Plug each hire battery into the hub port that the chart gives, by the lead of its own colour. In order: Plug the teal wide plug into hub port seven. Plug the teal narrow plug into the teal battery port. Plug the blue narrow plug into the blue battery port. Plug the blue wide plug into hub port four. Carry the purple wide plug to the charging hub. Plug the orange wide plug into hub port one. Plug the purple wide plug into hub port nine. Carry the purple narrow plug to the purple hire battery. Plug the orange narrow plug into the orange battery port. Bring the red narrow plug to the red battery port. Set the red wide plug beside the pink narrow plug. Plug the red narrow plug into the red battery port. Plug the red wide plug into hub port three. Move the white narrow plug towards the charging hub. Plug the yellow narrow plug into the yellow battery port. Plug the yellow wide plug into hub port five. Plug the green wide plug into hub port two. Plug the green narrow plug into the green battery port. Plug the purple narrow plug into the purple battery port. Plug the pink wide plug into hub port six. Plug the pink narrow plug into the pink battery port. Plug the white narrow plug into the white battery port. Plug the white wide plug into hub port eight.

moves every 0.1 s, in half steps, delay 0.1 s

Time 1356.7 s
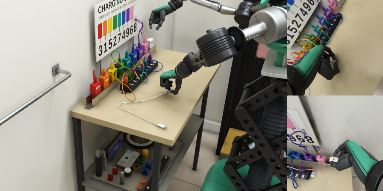C530 R522650689472582450417505555012t515527625i515566626m507543574r490540566l478539560e635623672 L536684572489599499559506420002t518466606i519442608m507456563r490458556l478459551e558594479

R531488482497484503500 L501468502e501482493
R543484475495476504500 L502462504499504503500e502482490
R552480469495472504500 L503460512501510508500
R555480467495470504500 L504466520502516514500
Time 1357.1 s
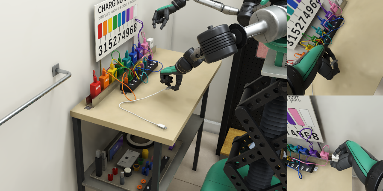C530 R527648686476581447412504547012t515527625i515566626m507543574r490540566l478539560e640624673 L536680572489599499559506420003t518466606i518442608m507455563r490457556l478459551e558590478

R555478465495470504500 L506474528504522520500
R552478464495470502500 L506480534506526524500
R547482462495468502500 L507484536506528524500
R537486455493466505500 L507484536506530524500
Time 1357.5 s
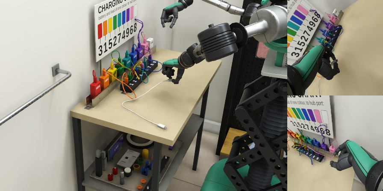C530 R540643678486579440403503525012t515527625i515566626m507543574r490540566l478539560e647625675 L536672578476597504544515412003t518466606i518442608m507455563r490457556l478459551e558590479

R526490449493464505500 L507484536507530525500
R516494443493462505500 L507484536507530525500
R510496439493460505500 L506486534506528524500
R508498438493460505500 L504486533506528524500
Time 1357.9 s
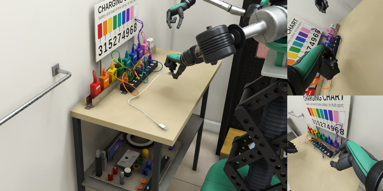C530 R546641667500576435400500499012t515527625i515566626m507543574r490540566l478539560e647626674 L538669586460591515520525405003t518466606i518442608m507455563r490457556l478459551e557592480

R508498442493462505500 L506484534507530525500e494504511
R509498446493466503500 L506484534505530526500e494504511
R506496458495474502500 L506486534504528524500e496510511
R503498472497484503500 L506486534506528524500e498512510
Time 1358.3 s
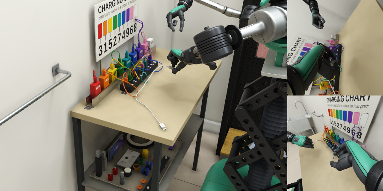C530 R549641654516573433404495472012t515527625i515566626m507543574r490540566l478539560e641627671 L538665594449581528495530405003t518466606i518442608m507455563r490457556l478459551e556593483

R503498486498492501500 L509490535506528524500
L511492535507528525500
L513494536507530525500
L513494536506530524500
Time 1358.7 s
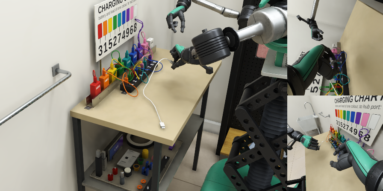C530 R549640651520572434407494465012t515527625i515566626m507543574r490540566l478539560e639627670 L540663602443570542470530409003t518466606i518442608m507455563r490457556l478459551e555597485

L511494535506528524500
L512494536506528524500
R500500500 L512494536507530525500
L512492536507530525500
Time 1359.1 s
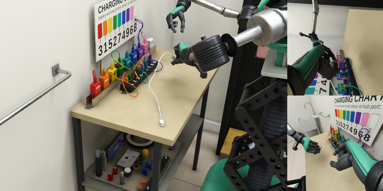C530 R549640651520572434406494465012t515527625i515566626m507543574r490540566l478539560e639627670 L542661610442558557447526419003t518466606i518442608m507455563r490457556l478459551e556603487

L513494536506530524500
L512494536506528524500
L508494534505528526500
L509492535507528525500
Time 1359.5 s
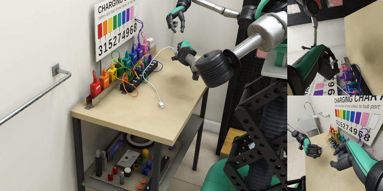C530 R549640651520572434406494465012t515527625i515566626m507543574r490540566l478539560e639627670 L545660619447546571427517434003t518466606i518442608m507455563r490457556l478459551e562618489

L510492537507528525500
L510494537507528525500
L509492535506528524500
L507494532504526520500
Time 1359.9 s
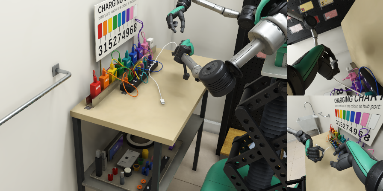C530 R549640651520572434406494465012t515527625i515566626m507543574r490540566l478539560e639627670 L547659626454534582414506449003t518466606i518442608m507455563r490457556l478459551e566628496

L506496524503518516500
L505496515503512512500
hold
L501498502
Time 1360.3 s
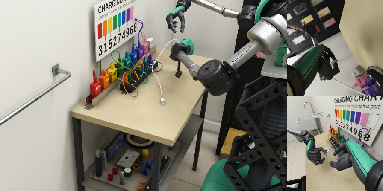C530 R549640651520572434406494465012t515527625i515566626m507543574r490540566l478539560e639627670 L549657632464525590407494465003t518466606i518442608m507455563r490457556l478459551e566630502

hold
hold
hold
hold
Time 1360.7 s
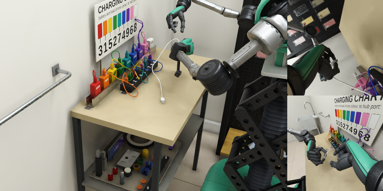C530 R549640651520572434406494465012t515527625i515566626m507543574r490540566l478539560e639627670 L549657632465525590406494465003t518466606i518442608m507455563r490457556l478459551e566630503

hold
hold
hold
hold
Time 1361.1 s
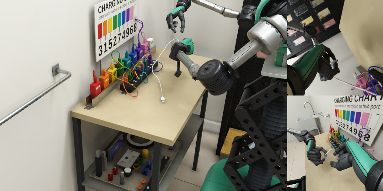C530 R549640651520572434406494465012t515527625i515566626m507543574r490540566l478539560e639627670 L549657632465525590406494465003t518466606i518442608m507455563r490457556l478459551e566630503

hold
hold
hold
hold
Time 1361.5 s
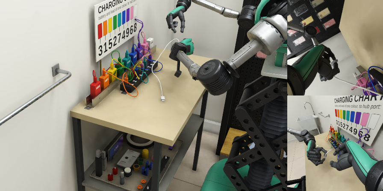C530 R549640651520572434406494465012t515527625i515566626m507543574r490540566l478539560e639627670 L549657632465525590406494465003t518466606i518442608m507455563r490457556l478459551e566630503

hold
hold
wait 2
R501502502500502500500 L500498504500502500500
R502506505498504501500 L500498511500506500500
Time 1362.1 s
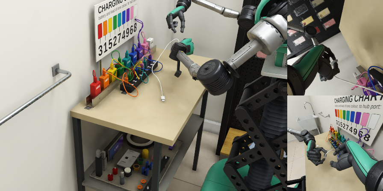C530 R549640651520572434406494465012t515527625i515566626m507543574r490540566l478539560e639627670 L549657632465525590406494465003t518466606i518442608m507455563r490457556l478459551e566630503

R504512509497506499500 L502498519500508500500
R506516515497510499500 L502500525500512500500
R508522518497514499500 L502500530500516500500
R507526521496514500500 L503498536500518500500
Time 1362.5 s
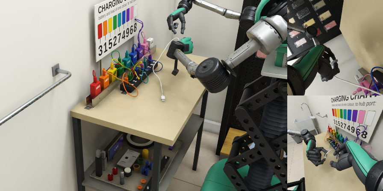C530 R550643653517571431404494471012t515527625i515566626m507543574r490540566l478539560e642628670 L549657637472525593404494472003t518466606i518442608m507455563r490457556l478459551e565630507

R507528521496516500500 L502498539500520500500
R506530524496518500500 L501500541498520501500
R504528524496516500500 L500500539500520500500
R501526523496514500500 L502498539500518500500
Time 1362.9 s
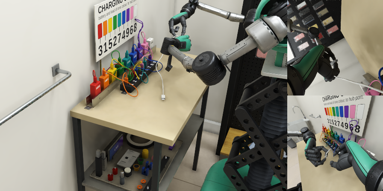C530 R551649658508568428402494483012t515527625i515566626m507543574r490540566l478539560e647631670 L550657645485525596401494486003t518466606i518442608m507455563r490457556l478459551e564630519

R502522519496514502500 L501498532500516500500
R500518515496512502500 L500498526500512500500
R500512511498508501500 L501500517500508500500
R501508506 L502500510498506501500
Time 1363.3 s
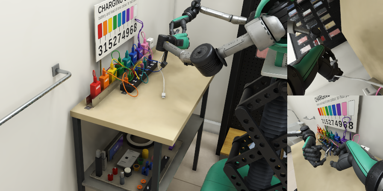C530 R551654662501566425401493492012t515527625i515566626m507543574r490540566l478539560e651633669 L550657652496525597400494497003t518466606i518442608m507455563r490457556l478459551e564627531

R500504504500502500500 L500500504
hold
hold
hold
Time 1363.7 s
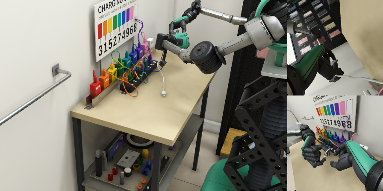C530 R551654662500566425400493493012t515527625i515566626m507543574r490540566l478539560e651633669 L551657653498526597400494499003t518466606i518442608m507455563r490457556l478459551e564626535

hold
hold
hold
hold
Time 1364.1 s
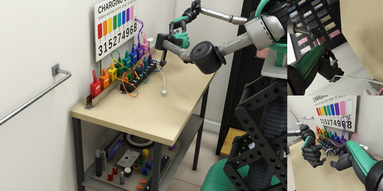C530 R551654662500566425400493493012t515527625i515566626m507543574r490540566l478539560e651633669 L551657653498526597400494499003t518466606i518442608m507455563r490457556l478459551e564626534

hold
hold
R501500493
R502502488497498499500
R501504482496496500500
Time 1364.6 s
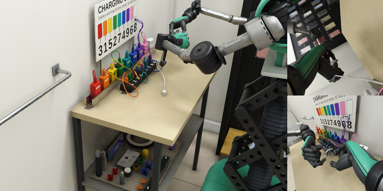C530 R551654662500566425401493493012t515527625i515566626m507543574r490540566l478539560e651633669 L551657653498526597400494499003t518466606i518442608m507455563r490457556l478459551e564626534

R499504478
R499502478498498501500 L500498500502500499500
R501498482498498501500
R503496486
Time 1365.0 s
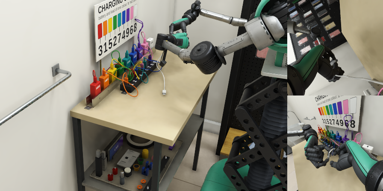C530 R551655658502565424401492492012t515527625i515566626m507543574r490540566l478539560e651635668 L550657653498525597400494499003t518466606i518442608m507455563r490457556l478459551e564626534

R502494488
R502494490
R502492490
R500494491
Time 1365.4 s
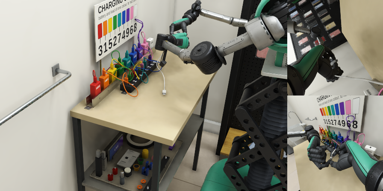C530 R551654655502564423401492491012t515527625i515566626m507543574r490540566l478539560e652635667 L551657653498525597400494499003t518466606i518442608m507455563r490457556l478459551e564626534

R499496494 Lt499498499i501505497
R500498496 Lt499499500i501504498m500501501r500500501l500500501
Lm500501503r500500502l500501502
Lt499499499m500501503r500501503
